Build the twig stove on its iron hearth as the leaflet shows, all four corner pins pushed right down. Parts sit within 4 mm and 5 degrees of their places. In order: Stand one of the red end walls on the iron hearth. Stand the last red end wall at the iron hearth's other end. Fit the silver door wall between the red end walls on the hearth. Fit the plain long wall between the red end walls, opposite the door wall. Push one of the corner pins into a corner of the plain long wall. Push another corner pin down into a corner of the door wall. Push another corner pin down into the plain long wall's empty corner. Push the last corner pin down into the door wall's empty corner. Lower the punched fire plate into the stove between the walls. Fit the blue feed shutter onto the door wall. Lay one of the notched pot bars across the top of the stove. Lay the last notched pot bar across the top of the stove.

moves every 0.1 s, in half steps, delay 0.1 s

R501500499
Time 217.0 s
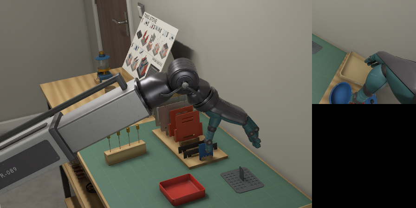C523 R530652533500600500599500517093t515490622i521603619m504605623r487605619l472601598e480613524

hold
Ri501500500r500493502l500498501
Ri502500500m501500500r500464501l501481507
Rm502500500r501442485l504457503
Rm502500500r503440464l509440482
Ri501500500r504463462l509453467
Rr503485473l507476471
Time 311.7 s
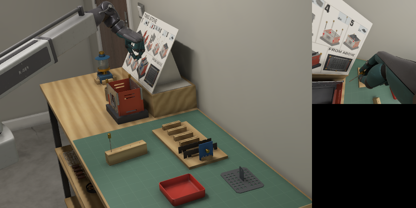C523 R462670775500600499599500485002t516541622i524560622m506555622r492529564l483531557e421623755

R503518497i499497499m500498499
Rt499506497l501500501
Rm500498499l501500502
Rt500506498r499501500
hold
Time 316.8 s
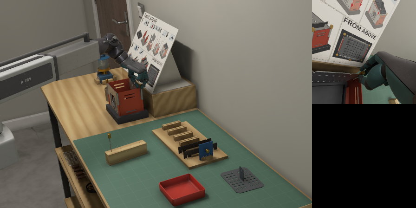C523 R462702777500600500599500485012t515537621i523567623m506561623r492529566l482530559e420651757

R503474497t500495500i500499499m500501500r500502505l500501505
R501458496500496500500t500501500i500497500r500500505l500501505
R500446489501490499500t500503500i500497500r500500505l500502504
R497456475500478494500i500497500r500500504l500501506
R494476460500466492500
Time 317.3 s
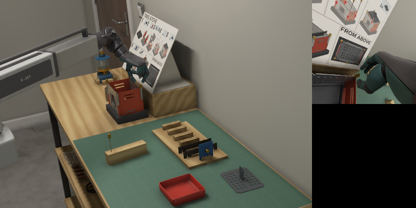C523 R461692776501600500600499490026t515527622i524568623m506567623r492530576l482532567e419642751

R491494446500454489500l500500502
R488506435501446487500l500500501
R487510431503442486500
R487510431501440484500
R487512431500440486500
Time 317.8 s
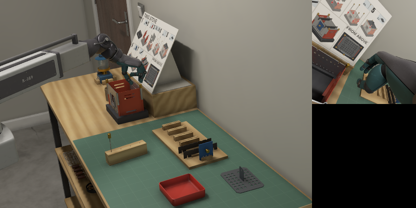C523 R459691761511599503594488532025t515527622i524567623m506567623r492531578l482532570e413645727

R488512429499440487500
R487512428499440487500
R487514428499440490500
R487512425497440492500
R486512424496440493500
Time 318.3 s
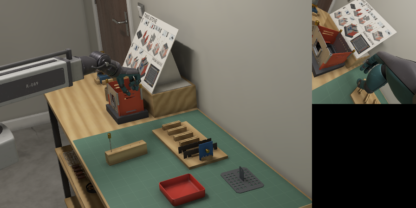C523 R455695740520597513554478581025t515527622i524567623m506567623r492531578l482532570e414651690

R481514425494438497500
R480512424493438499500
R479510422492438500500
R476512422490438501500
R474512421487438504500
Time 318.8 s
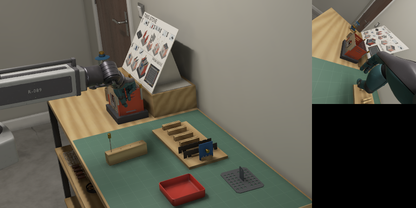C523 R449698719516597518500482598025t515527622i524567623m506567623r492531578l482532570e423652670

R474512418483438506500
R473512417483438506500
R471512418483438506500
R471512418480438506500
R473512419480440506500
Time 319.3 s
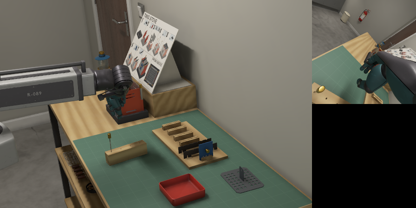C523 R441700698507599513451492587025t515527622i524567623m506567623r492531578l482532570e431651661

R476510428483446506500
R480508441484454504500
R486506458487468504500
R493504473490480504500
R499502487
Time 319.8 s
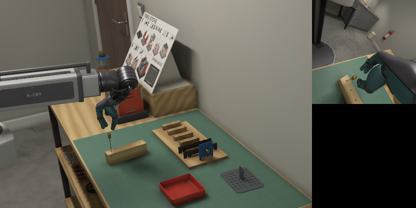C523 R435703680501600503418500558025t515527622i524567623m506567623r492531578l482532570e435651659

hold
hold
hold
hold
hold
R500500503
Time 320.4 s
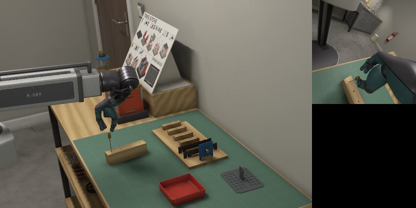C523 R434703679500600500416500555025t515527622i524567623m506567623r492531578l482532570e436651659

hold
hold
hold
R503508500500498500500
R503516497
R504526496
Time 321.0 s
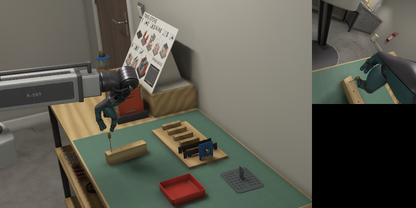C523 R434704679500600500416500554025t515527622i524567623m506567623r492531578l482532570e436652660

R506532497
R504528499
R503518500
R500508500
hold
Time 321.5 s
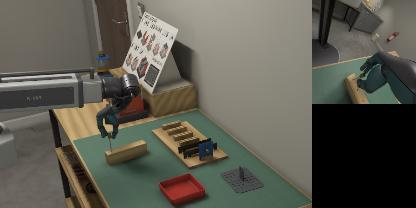C523 R435710678500600500416500554025t515527622i524567623m506567623r492531578l482532570e437657659

hold
hold
Rt500504500i500495500m500496500
Rt500506500i500494500m500494500
Ri500494499
Rt500505500i500495499m500494500
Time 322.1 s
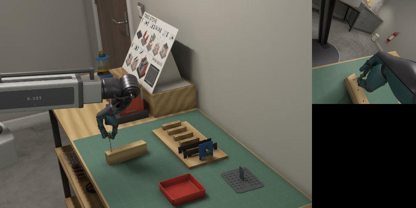C523 R435711678500600500416500554016t515532622i524562623m506563623r492531578l482532570e436658659

Rt500505500m500494500
Ri500499500m500494500
Rm500499500
Rt499500499i500499499
Ri500496499m500500499
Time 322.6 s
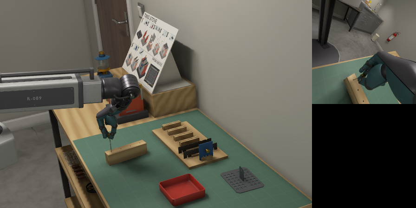C523 R435711678500600500416500554008t515535623i524558622m506558624r492531578l482532570e436658659

Ri500501500
hold
hold
hold
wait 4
Rt500504499i500504501m500498499
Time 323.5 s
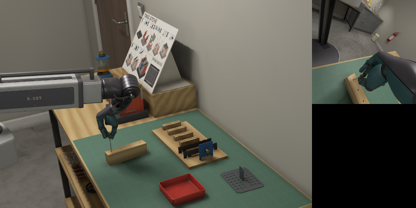C523 R435711678500600500416500554009t515534622i524559622m506558623r492531578l482532570e436658659

Rt501508497i499501500m500495498r500500497l501500498
Rt501511496i499499499m499494497r500499496l502499496
Rr500499496
Rt500508498r500499496l502499496
Rt499506498m500493497r500499496l501499496
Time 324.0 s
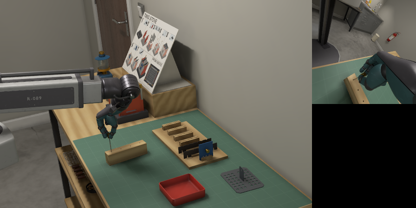C523 R435711678500600500416500554005t516538621i523559621m506558623r492530575l483531566e436658659

Rr500499496l501499496
Rt498506498r500499496l501499496
R501494501r500499496
R501482501r500499496l500500498
R501466501r500499496
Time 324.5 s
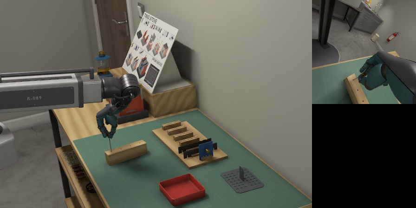C523 R435709678500600500416500554005t516538621i523559621m506558623r492528569l484530560e436656659

R503448500
R503436503501500496500r500500496l500501499
R500432506506500491500
R500442523507504490500
R502458549510510490500t497506498r500501498l501501499
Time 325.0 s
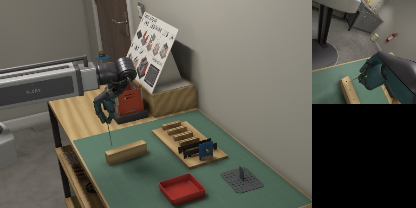C523 R435694679505600503416502554005t516538621i523559621m506558623r492528565l483530558e435645659

R504466578513516490500
R505468598514520491500
R505466609517522491500
R506464613517522491500
R506462616514522494500
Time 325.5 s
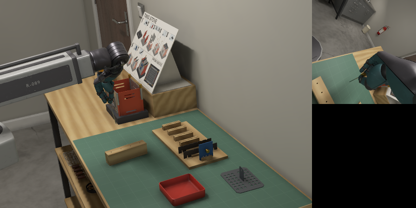C523 R436684703515598513427502568006t515538621i523559621m506558623r493529564l483531557e429636669

R506464616511522497500
R507464617507524501500
R509464616504524504500
R509464616500522508500
R509462619496522513500
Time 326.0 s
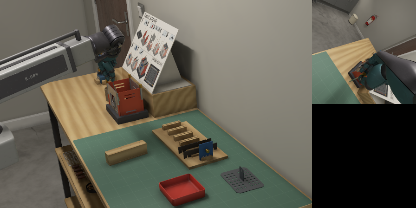C523 R437673738516598513444498583006t515538621i523559621m506558623r493529564l483531557e428627696

R510462617494524514500
R509466613493522516500
R509472599494520514500
R507480578496516513500
R504502552496510510500
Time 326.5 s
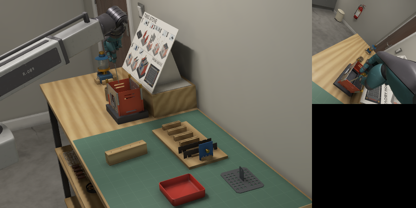C523 R438664766504600504462498592006t515538621i523559621m506558623r493529564l483531557e433619722

R504530527494506509500
R503542511494502506500
R503536503t497506497r499500498
R503524500
hold
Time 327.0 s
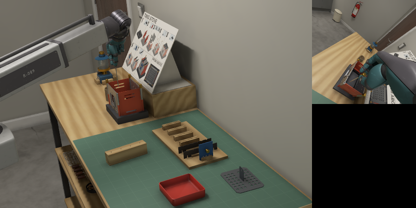C523 R439672769500600500464500593006t515538621i523559621m506558623r492529564l483531556e435626727

hold
hold
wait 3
R501498499
hold
R501500499
